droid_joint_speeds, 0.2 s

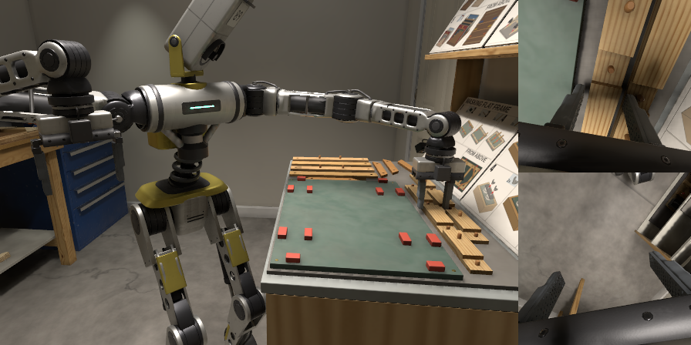R joints -12 100 32 124 -70 101 -140, 309 -348 1046, 0 0 -100, 0 100 0, 110. L joints 85 41 -88 44 88 -86 -42, 574 410 885, 0 0 -100, 71 71 0, 50. Torso joints 383. Base. Camera 979 -452 1234, -77 57 -29, 60 80 -2

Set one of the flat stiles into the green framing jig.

[0.00, 0.00, 0.00, 0.00, 0.00, 0.00, 0.00, 0.00, -0.03, 0.00, 0.01, -0.01, -0.01, 0.02, 0.00, 0.54, 0.000, 0.000, 0.000, 0.00]
